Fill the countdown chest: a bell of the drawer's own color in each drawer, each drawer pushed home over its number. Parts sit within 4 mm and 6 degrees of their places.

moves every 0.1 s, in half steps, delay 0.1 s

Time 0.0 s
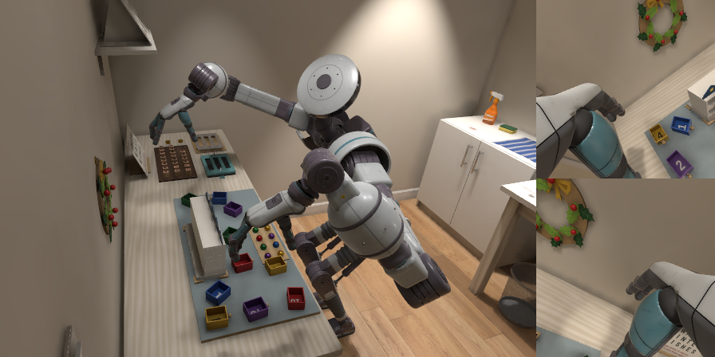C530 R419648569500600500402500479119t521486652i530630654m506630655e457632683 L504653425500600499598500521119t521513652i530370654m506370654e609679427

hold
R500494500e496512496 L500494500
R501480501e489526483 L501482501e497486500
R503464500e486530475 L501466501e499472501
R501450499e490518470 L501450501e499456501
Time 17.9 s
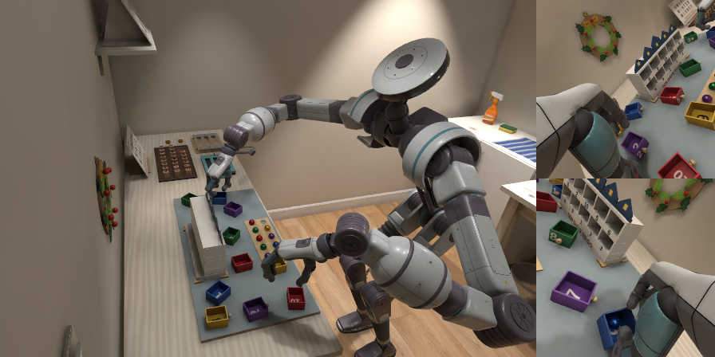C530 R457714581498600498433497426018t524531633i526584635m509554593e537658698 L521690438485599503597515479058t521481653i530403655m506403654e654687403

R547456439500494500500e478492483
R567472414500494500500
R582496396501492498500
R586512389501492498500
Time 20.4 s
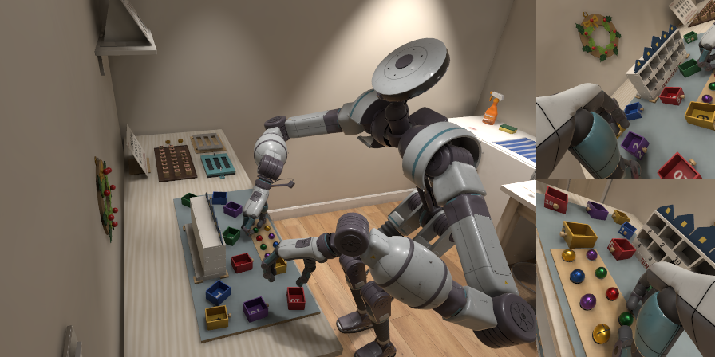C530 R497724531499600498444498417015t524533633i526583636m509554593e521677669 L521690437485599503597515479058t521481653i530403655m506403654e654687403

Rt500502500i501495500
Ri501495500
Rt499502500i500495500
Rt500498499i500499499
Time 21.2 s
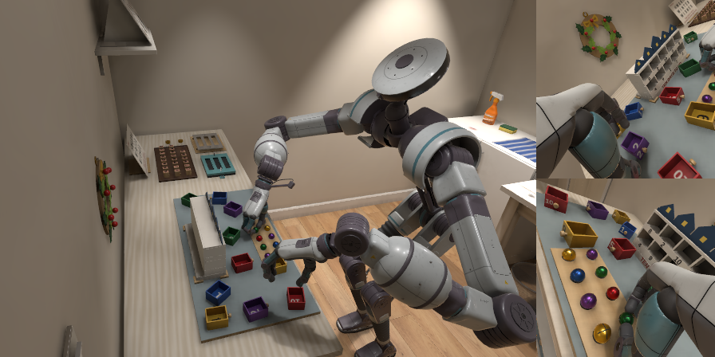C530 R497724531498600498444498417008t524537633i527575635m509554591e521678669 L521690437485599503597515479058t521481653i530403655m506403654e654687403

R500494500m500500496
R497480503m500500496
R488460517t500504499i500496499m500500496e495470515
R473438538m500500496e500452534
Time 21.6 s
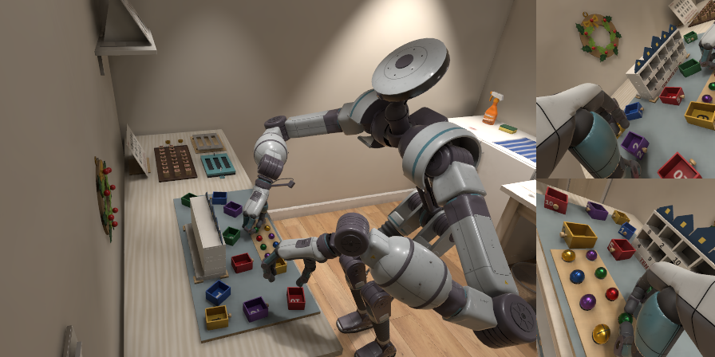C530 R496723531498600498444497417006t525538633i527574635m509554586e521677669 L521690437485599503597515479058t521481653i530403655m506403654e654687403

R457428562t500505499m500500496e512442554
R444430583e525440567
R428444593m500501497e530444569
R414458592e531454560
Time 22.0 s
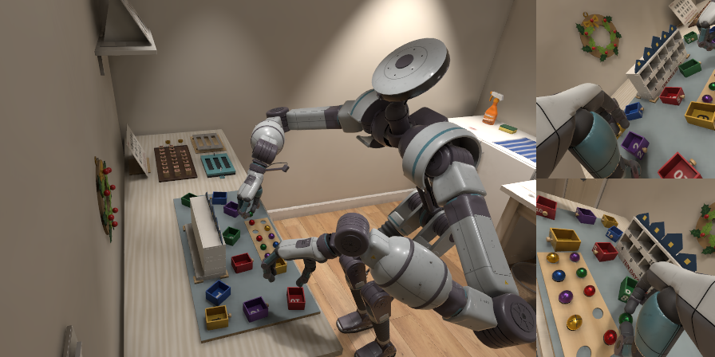C530 R489710542498600498444497417005t524538633i527574636m509554581e523667678 L521690437485599503597516479058t521481653i530403655m506403654e654687403

R400474581501500498500e524466543 L500500500
R389490571e514478523
R382504561e502488507
R378514553
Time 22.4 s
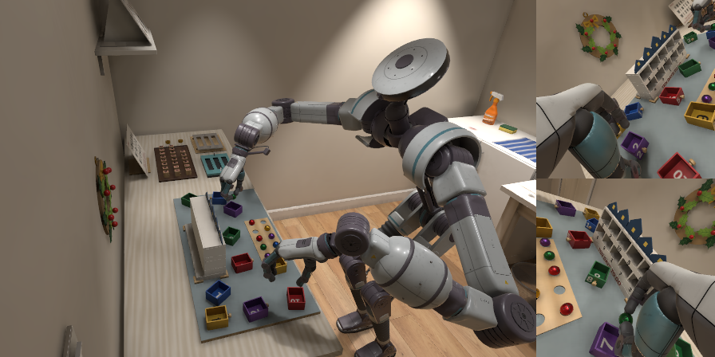C530 R470704559499600498444498417006t524538633i527574636m509555579e527659687 L522690438485599503597516479058t521481653i530403655m506403654e654687403

R377520544
R376526540
R381530537
R392534535e477510465
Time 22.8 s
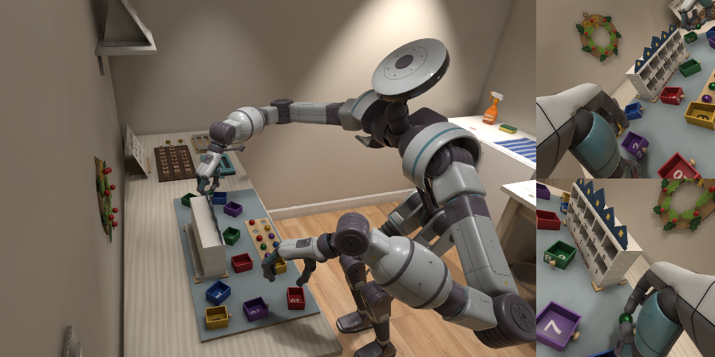C530 R446707569499600498444498417006t524538633i527574636m509555579e525660684 L521690438485599503597515479058t521481653i530403655m506403654e654688403

R416532526
R446526516
R477520505
R491510501
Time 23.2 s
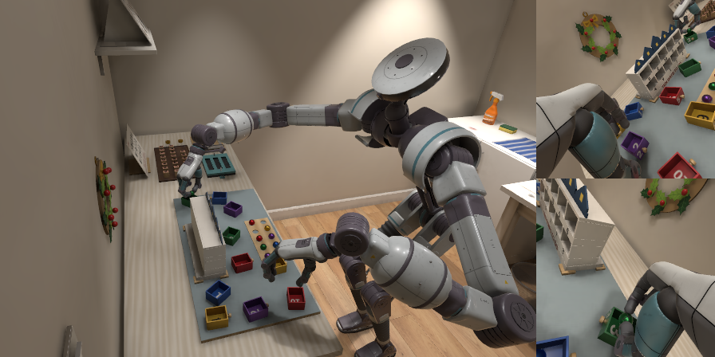C530 R428713574500600498444498417006t524538633i527574636m509555579e521662678 L521690438485599503597515479058t521481653i530403655m506403654e654687403

R497504501
hold
hold
hold
R500504500
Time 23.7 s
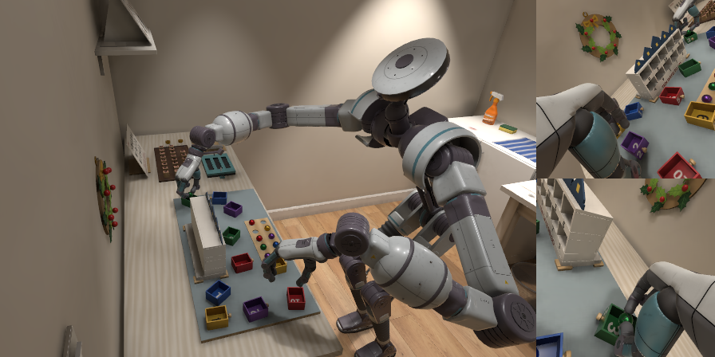C530 R427714575499600498444498417006t524538633i527574636m509555579e521663677 L521690438485599503597515479058t521481653i530403655m506403654e654687403

R502508501
R502510501
R500510500t501503499m500501499
R500508500t500501500i500499500m500501500
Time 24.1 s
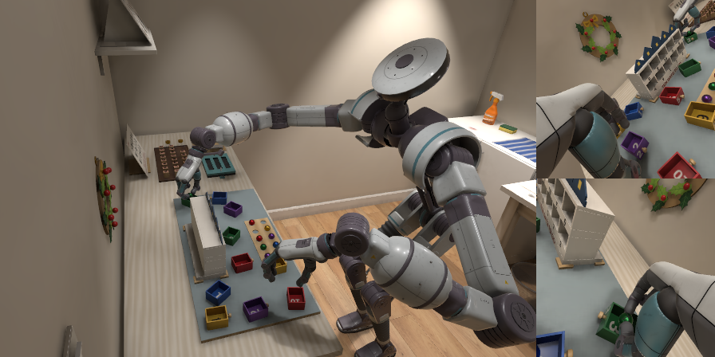C530 R427716575499600498444498417006t524538633i527574636m509555579e521663677 L521690437485599503597515479058t521481653i530403655m506403654e654687403

Rt500499500i500501500m500499500
Rm500499501
R500498500t500499500i500501500
Rt500498500i500503500m500500501
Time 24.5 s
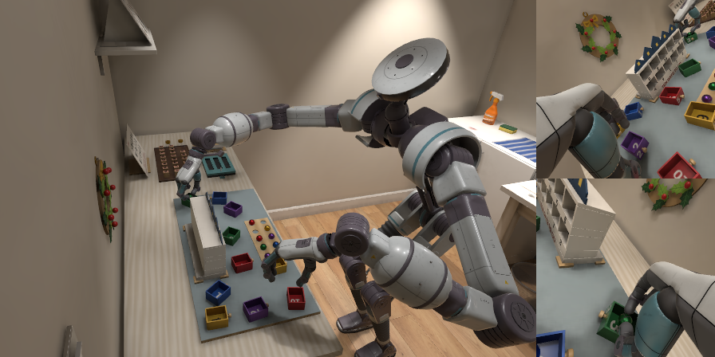C530 R427717575499600498444498417007t524537633i527575636m509555579e521664677 L521690437485599503597515479058t521481653i530403655m506403654e654687403

Rt500495500i499507500m500499507
Rt500492501i499509499m500500507
Rt500495500m500500508
Rt500499500m500501507
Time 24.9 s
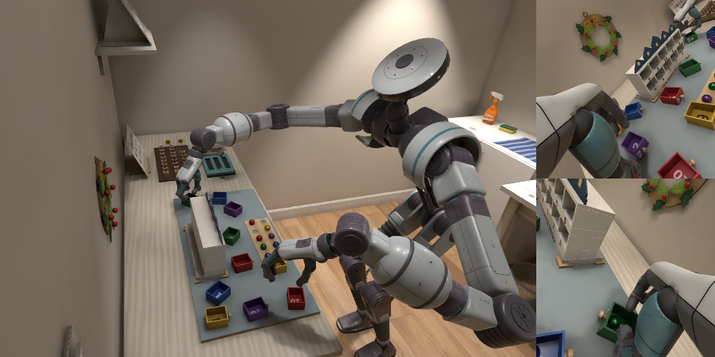C530 R427716575499600498444498417016t524531634i526582635m509554586e521664677 L521690437485599503597515479058t521481653i530403655m506403654e654687403

hold
Rm500500504
hold
R501492498
R503478499
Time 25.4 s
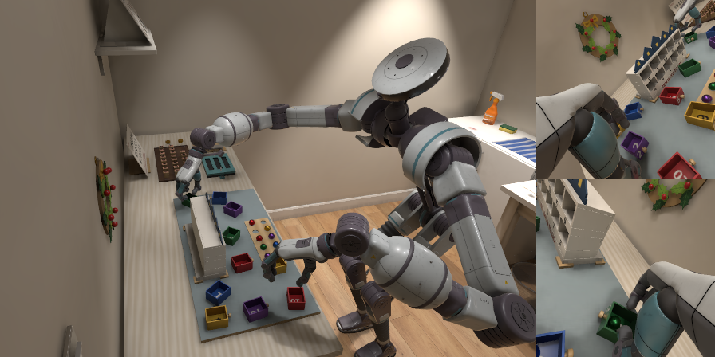C530 R427716575499600498444498417017t524532634i526584635m509554593e521664677 L521690437485599503597515479058t521481653i530403655m506403654e654687403

R518460495
R541446490500502500500
R574448480500504500500e518474535
R603460472500506500500e525476541
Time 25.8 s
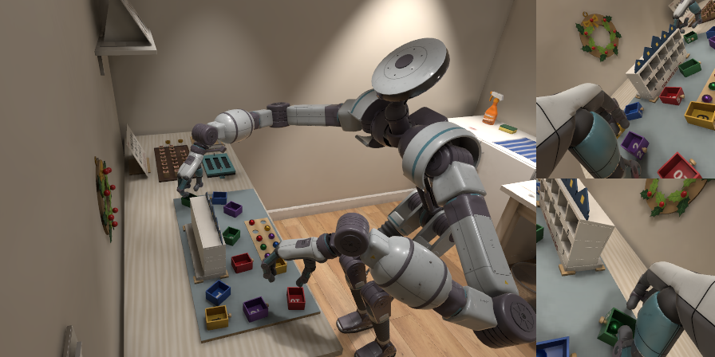C530 R431710574498600498443498418017t524532634i526585635m509554593e522661679 L521690437485599503597515479058t521481653i530403655m506403654e654687403

R626480467500506500500
R631494464500506500500
R632506461500506500500
R632512461499506497500
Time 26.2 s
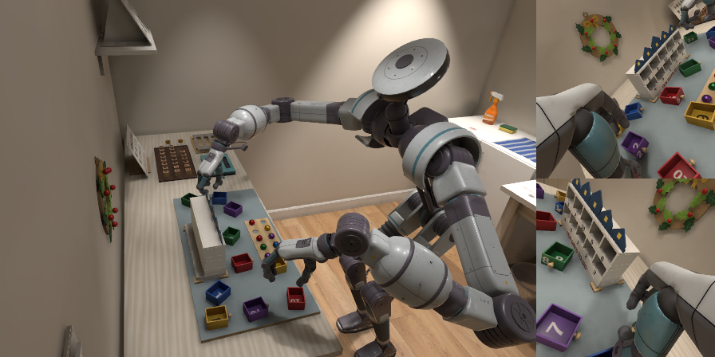C530 R453704568497600498440497420017t524532634i526585635m509554593e527658688 L522690437485599503597515479058t521481653i530403655m506403654e654687403

R630514454499504497500e511508510
R628516449501504498500e499512496
R621518438501504498500e486524477
R616520426501506498500e475538459
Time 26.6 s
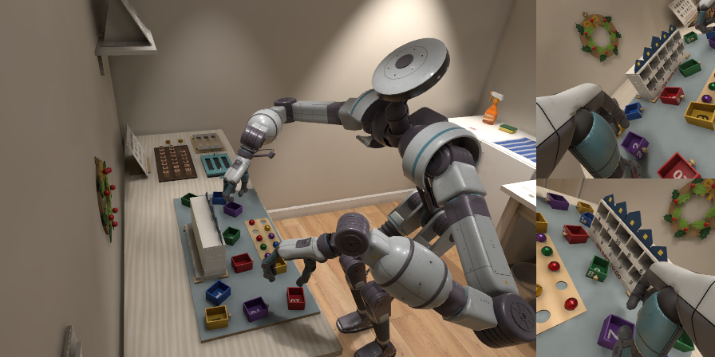C530 R479707559497600498437497423017t524532634i526585635m509554593e530660690 L521690438485599503597515479058t521481653i530403655m506403654e654687403

R604520412e462548435
R591522399500502500500e453558411
R576524394500502500500e449560396
R563524394e453556390
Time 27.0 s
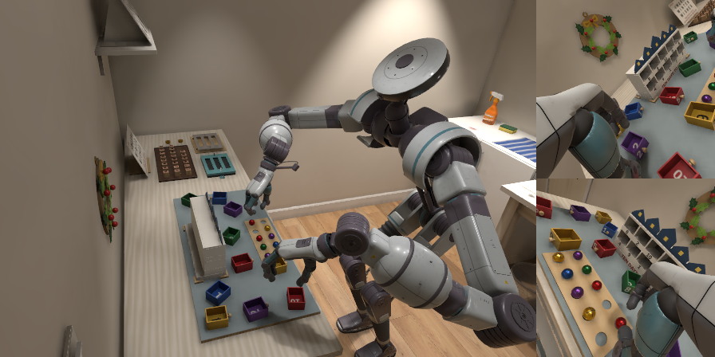C530 R501711542498600498434497425017t524532634i526585635m509554593e523669678 L522690438485599503597515479058t521481653i530403655m506403654e654687403

R549520413e465544407
R532516441e479530434
R517510472
R507506490
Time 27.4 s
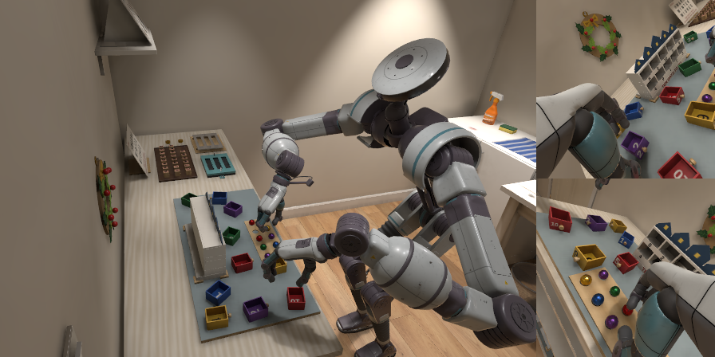C530 R511716524498600499434497425017t524532634i526585635m509554593e516679659 L521690437485599503597515479058t521481653i530403655m506403654e654687403

R503502497
hold
hold
hold
R500500500
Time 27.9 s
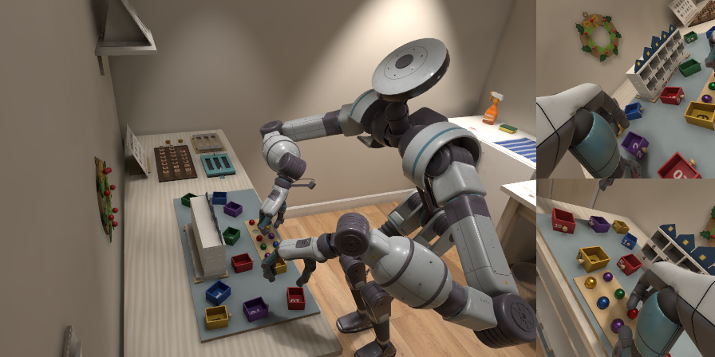C530 R512716523498600498434497425017t524532634i526585635m509554593e516680657 L521690437485599503597515479058t521481653i530403655m506403654e654687403

R500502500500502500500
R500508500
R500514500501500498500
R500526500
R500536500
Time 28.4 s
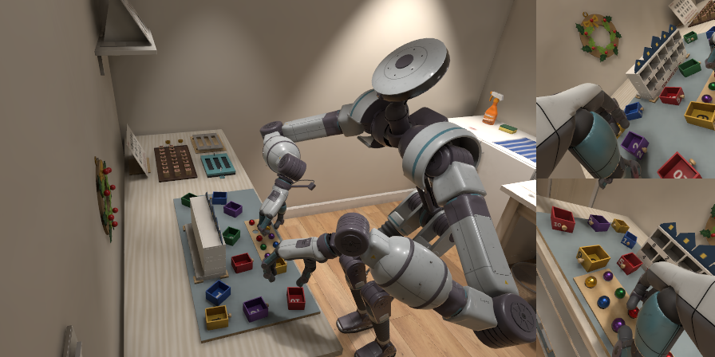C530 R512718523498600499433497426017t524532634i526585635m509554593e516680657 L521690437485599503597515479058t521481653i530403655m506403654e654687403

R502534501
R500524500t500502499i500499500
R500512500498500499500t500505499i500495500
R500508500t500505500
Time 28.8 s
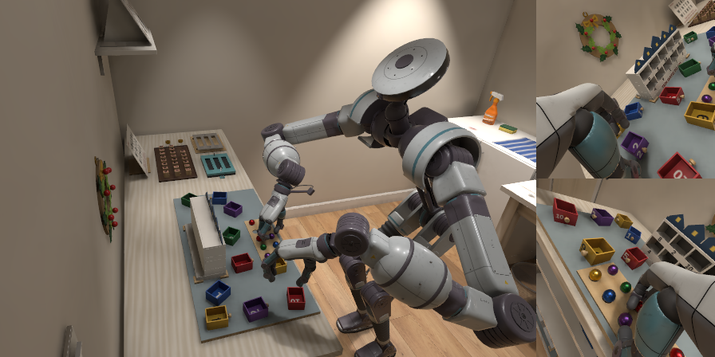C530 R512724523498600499433498425017t524532633i526584635m509554593e518683658 L521690438485599503597515479058t521481653i530403655m506403654e654687403

Ri501495500
Ri501495500
Rt500501500i501495500
Rt500502500i500495501
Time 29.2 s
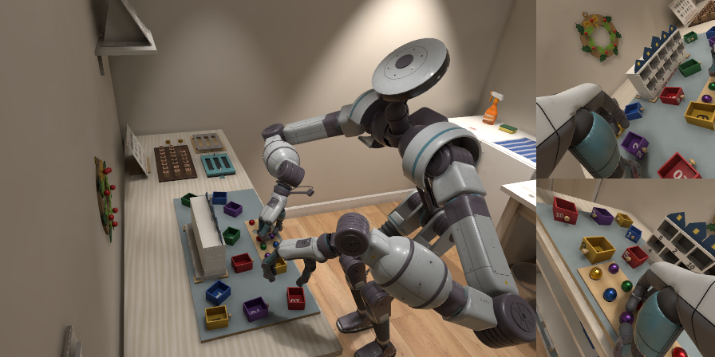C530 R512725523499600498433498425009t524537633i526578635m509554593e518684658 L521690438485599503597515479058t521481653i530403655m506403654e654687403

Rt500498500i499500500
Rt500500499i500499499m500500499
Rt500502498i500497498m500499496
hold
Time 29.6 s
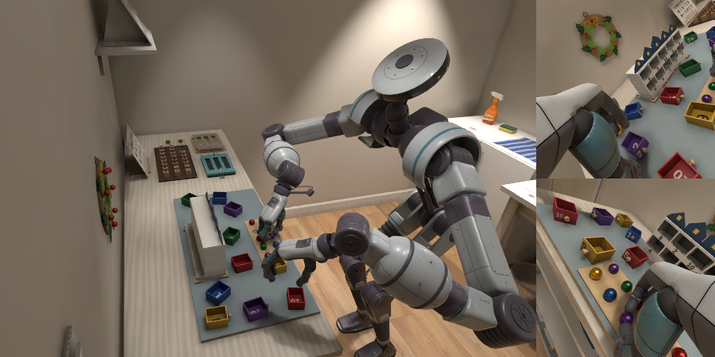C530 R512725523499600498433498425008t524536633i526576635m509554593e518684658 L521690437485599503597515479058t521481653i530403655m506403654e654687403

Rt501504499i501496499m500500496
R499494502t500504499m500500496
R499480504m500500496
R488466511t500504499i500496498m500500496e492474512
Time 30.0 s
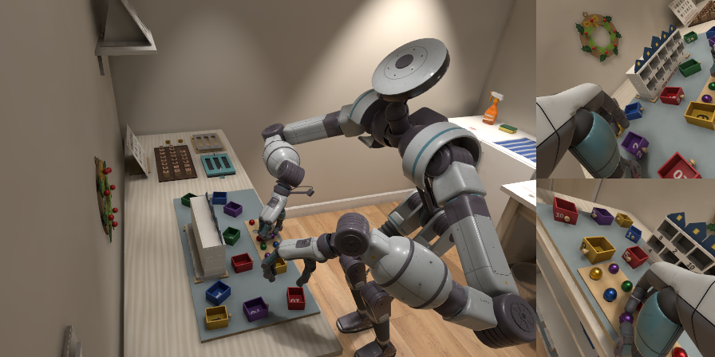C530 R512724523499600498433498425006t524538633i527574635m509554588e518684658 L521690437485599503597515479058t521481653i530403655m506403654e654687403

R473456525m500500496e493460523
R452456545m500500496e504452547
R432466568e519452571
R417476583m500501497e529450581
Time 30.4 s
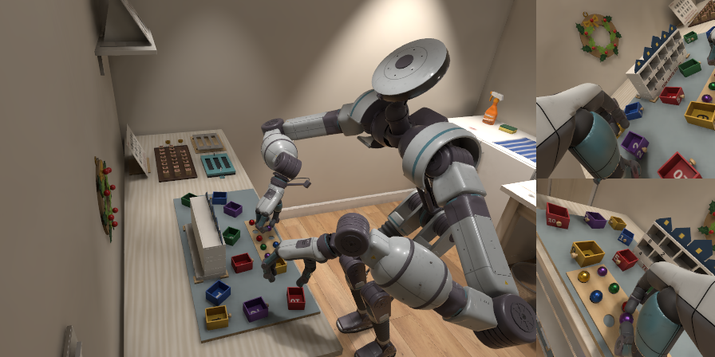C530 R507717528499600498434498425005t524538633i527574635m509554582e517677663 L521690437485599503597515479058t521481653i530403655m506403654e654687403

R410486591e535454581
R411486589500500500500e536456577
R411488589m500501499e537458569
R414490584e534462557
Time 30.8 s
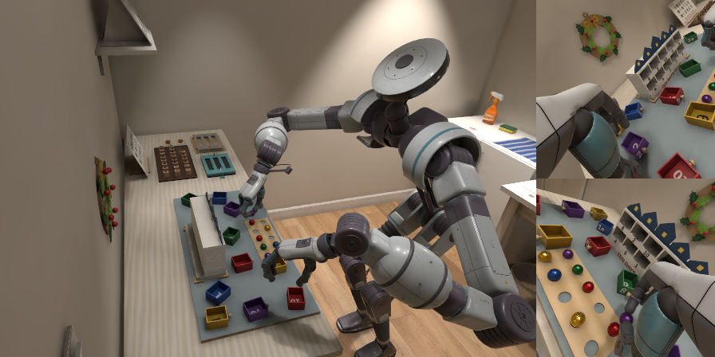C530 R490713545499600498433498425006t524538633i527574635m509555580e524668679 L521690438485599503597516479058t521481653i530403655m506403654e654688403

R423498576e530470545
R444508558
R466514535501502503500
R485514514
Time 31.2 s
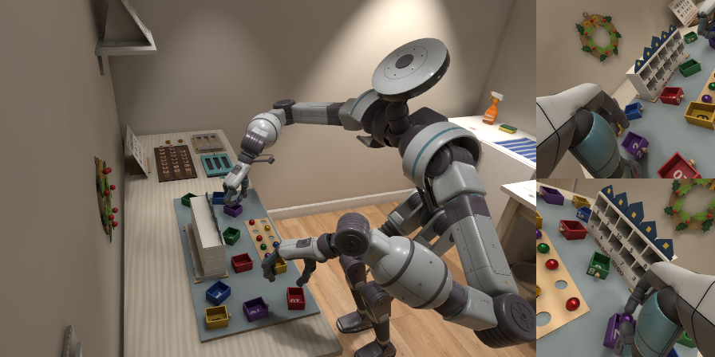C530 R475712560499600498433498425006t524538633i527574635m509555579e530662689 L521690438485599503597515479058t521481653i530403655m506403654e654687403

R494510504
R497504501500500500500
hold
hold
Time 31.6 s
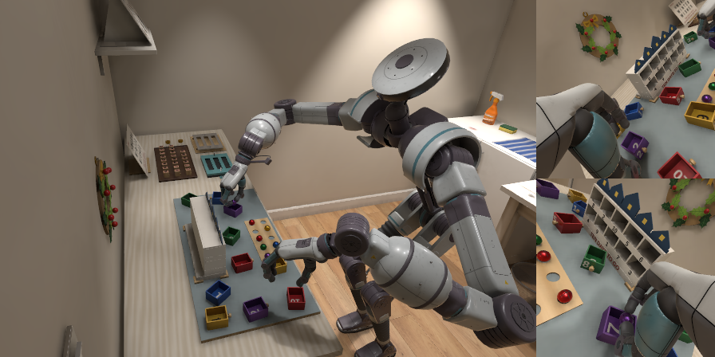C530 R473714562498600498433497426006t524538633i527574635m509555579e531662690 L521690437485599503597515479058t521481653i530403655m506403654e654687403

hold
R500506500
R500510500500498500500
R500514500
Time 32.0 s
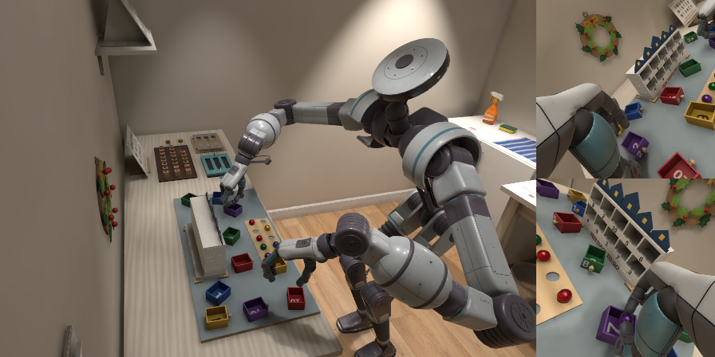C530 R473715562498600498433497426006t524538633i527574635m509555579e531662690 L521690437485599503597515479058t521481653i530403655m506403654e654687403

R501514498t501503500i501497499
R503510499t500501500i500499500
R502506501t500499500i500501500
R500500500
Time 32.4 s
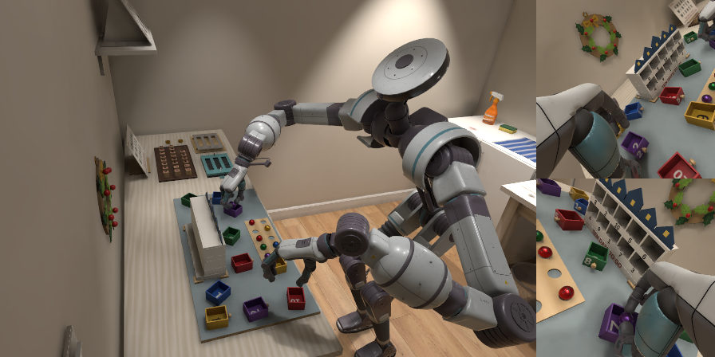C530 R473717562498600498434497425006t524538633i527575636m509555579e531663690 L521690437485599503597515479058t521481653i530403655m506403654e654687403

Rt500499500i500501500
R500498500t500498500i500503500m500500501
Rt500495500i499507500m500499507
Rt500493500i499509500m500498509
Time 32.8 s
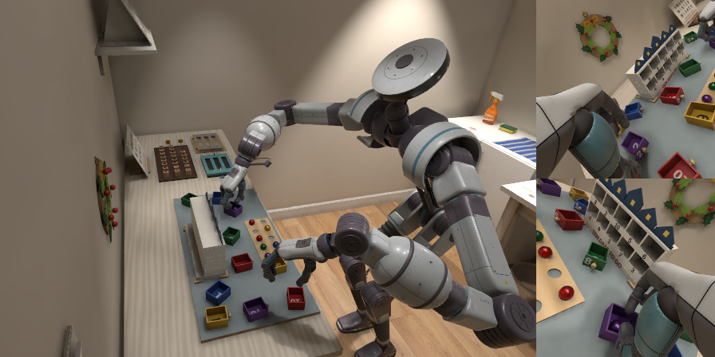C530 R473717562498600498434497425009t524536633i527577635m509555580e531663690 L521690437485599503597515479058t521481653i530403655m506403654e654687403

Rt500496500m500499509
Rm500500507
hold
Rm500501503
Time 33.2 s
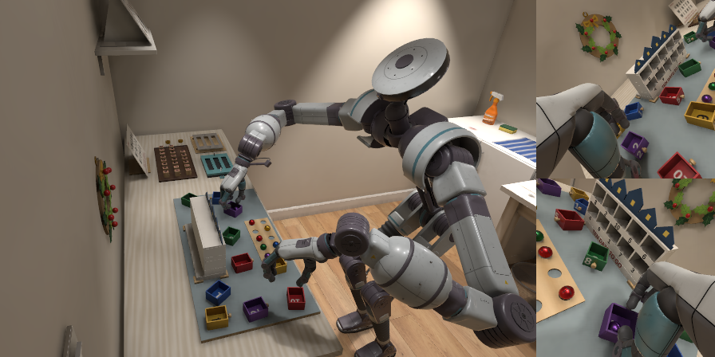C530 R473717562498600498434497425017t524532633i526585635m509554591e531663690 L521690437485599503597515479058t521481653i530403655m506403654e654687403

hold
Rm500500501
R501492498
R501476496
R507460483500498500500
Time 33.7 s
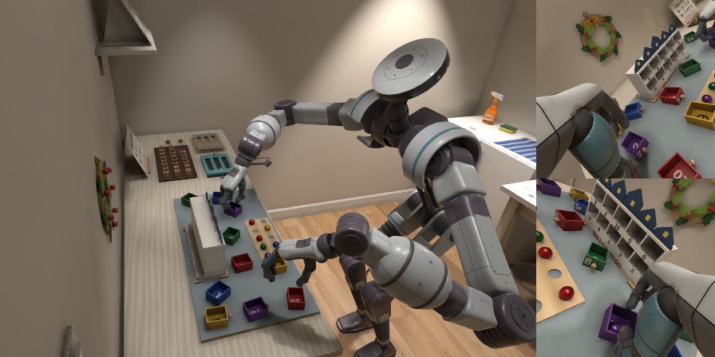C530 R473716562498600498434497425017t524532633i526585635m509554593e531663690 L521690438485599503597515479058t521481653i530403655m506403654e654687403

R519448466500496500500
R535454438500492500500e465498459
R551470407500488500500e453508439
R563496388501484498500e446524420
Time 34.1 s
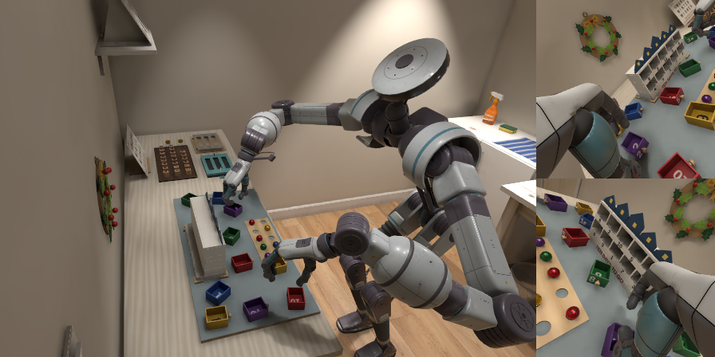C530 R478707553498600498436497423017t524532633i526585635m509554593e527662686 L522690438485599503597515479058t521481653i530403655m506403654e654687403

R568512379501484498500e447536410
R571526378500484500500e451542402
R570526380500484500500e457542400
R568528385498484499500e463540398
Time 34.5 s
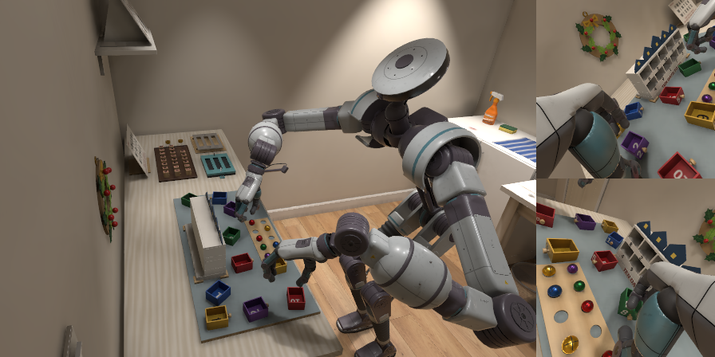C530 R491710529498600498445498416017t524532633i526585635m509554593e517668669 L521690437485599502597515479058t521481653i530403655m506403654e654687403

R564526392498484499500e470536402
R551524413498488499500
R532518445500492500500
R515514473
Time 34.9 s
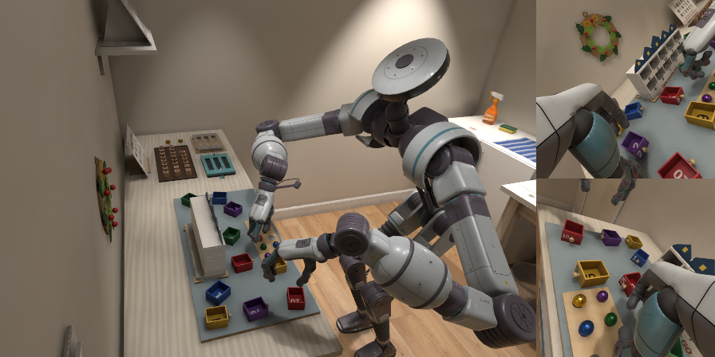C530 R503715509499600498454498411017t524532633i526585635m509554593e510675649 L521690437485599503597515479058t521481653i530403655m506403654e654687403

R506508489
hold
hold
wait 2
R502506501
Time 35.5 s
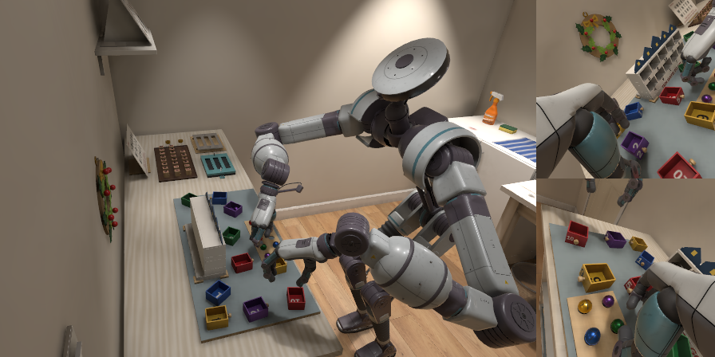C530 R504716507499600498454498411017t524532633i526585635m509554593e510677645 L521690437485599503597515479058t521481653i530403655m506403654e654687403

R502516501
R502530501499498502500
R500536500
R500534500
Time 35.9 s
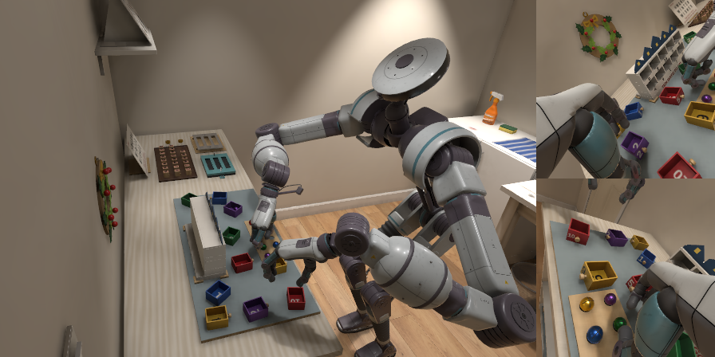C530 R504719507499600498455498411017t524532633i526585635m509554593e511679646 L521690437485599503597515479058t521481653i530403655m506403654e654687403

R500524500t500501500i500498500
R500512500t500505500i500495500
R500504500
Ri501495500
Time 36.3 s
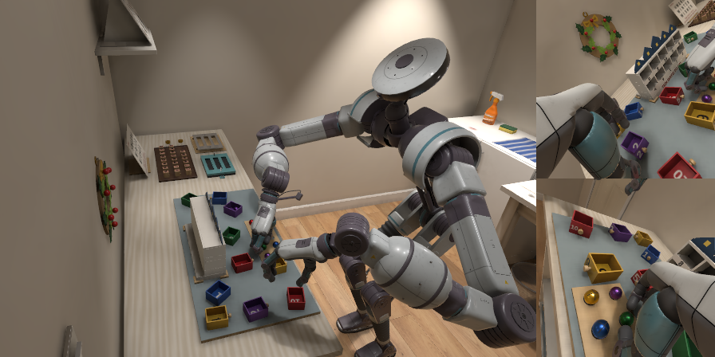C530 R504724507498600498455498411015t524533633i526583635m509554593e512681646 L521690438485599503597515479058t521481653i530403655m506403654e654687403

Ri501495500
Rt500501500i501495500
Rt500502500i501495500
Rt500503500i500495500
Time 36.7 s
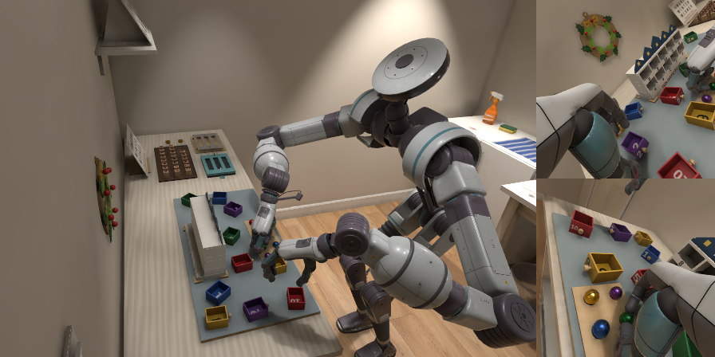C530 R504724507498600498455497411008t524537633i527577635m509554593e512681646 L521690437485599503597515479058t521481653i530403655m506403654e654687403

Rt500499500i500499500
Rt500501499i500498498m500500498
R500502500t500502498i500497497m500499496
hold
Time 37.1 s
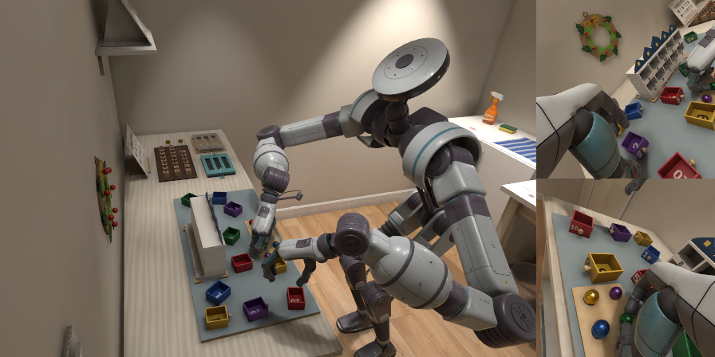C530 R504724507498600498455497411007t524537633i527575636m509554592e512681646 L521690437485599503597515479058t521481653i530403655m506403654e654687403

Rt501505499i501496499m500500496
R500498500m500500496
R500486500t500504499m500500496
R495474503498498499500m500500496
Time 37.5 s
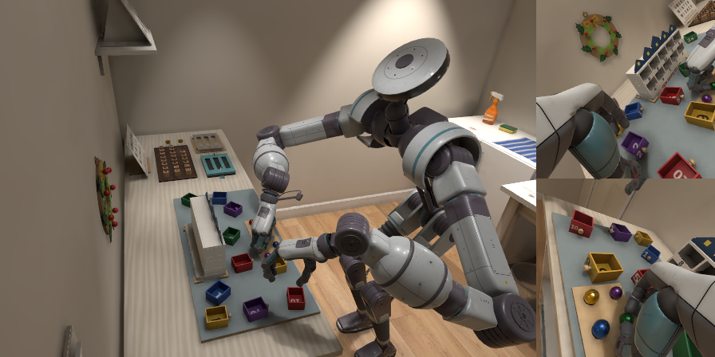C530 R504724507498600498455497411006t525538633i527574635m509554587e512681646 L521690438485599503597515479058t521481653i530403655m506403654e654687403

R483458507498490499500m500500496e488466511
R467454512500480500500
R443460520500466500500m500500496
R424472528501454498500
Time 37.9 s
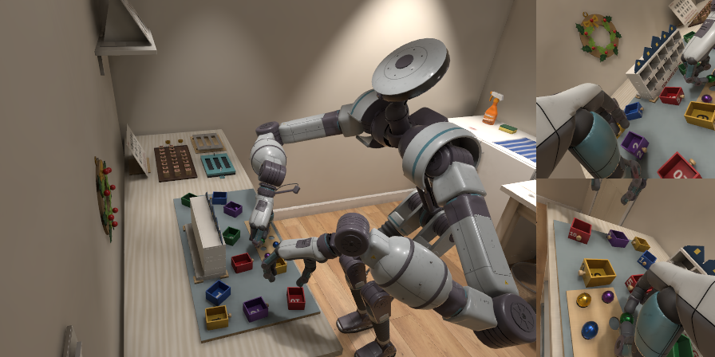C530 R501717508498600497461497408005t524538633i527574636m509554582e510676648 L521690438485599503597515479058t521481653i530403655m506403654e654688403

R407480533501446498500e488444519
R403484534501442498500m500502499e486452504
R411490530498448499500e489472490
R429498524498458499500
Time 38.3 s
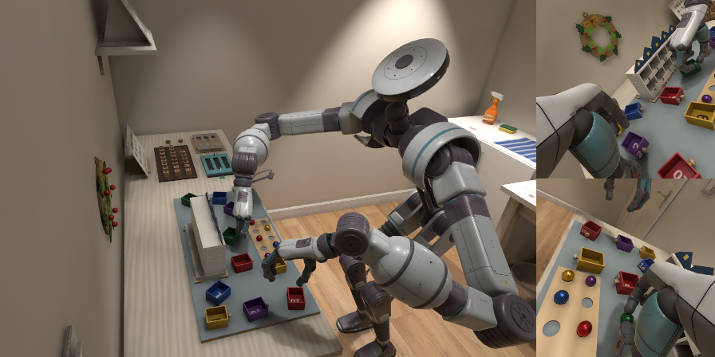C530 R485712514499600498495498400006t524538633i527574636m509554579e508666652 L521690438485599503597515479058t521481653i530403655m506403654e654687403

R453508516500472500500
R476516509502484501500
R491514503
R497508501500498500500
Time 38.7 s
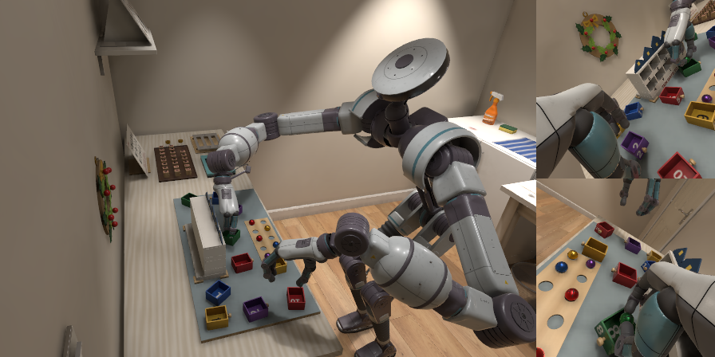C530 R474713518500600497517497402006t524538633i527574636m509556579e507666649 L521690437485599503597515479058t521481653i530403655m506403654e654687403

hold
hold
hold
R501504498502500501500
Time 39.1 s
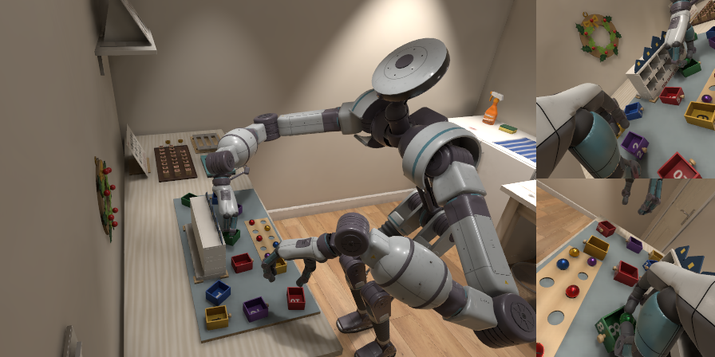C530 R474714518501600497518497402006t524538633i527574636m509556579e507666649 L521690438485599503597515479058t521481653i530403655m506403654e654687403

R501508498
R499512497
R498512499t500502499i500497498
R500510500500498500500t500501500i500499500
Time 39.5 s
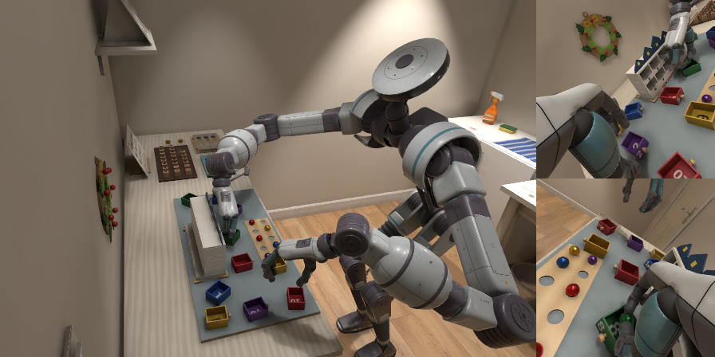C530 R474716518500600497518497402006t524538633i527574636m509556579e507667648 L521690437485599503597515479058t521481653i530403655m506403654e654687403

Rt500499500i500501500
hold
R500498500t500499500i500501500
Rt500498500i500502500m500500501
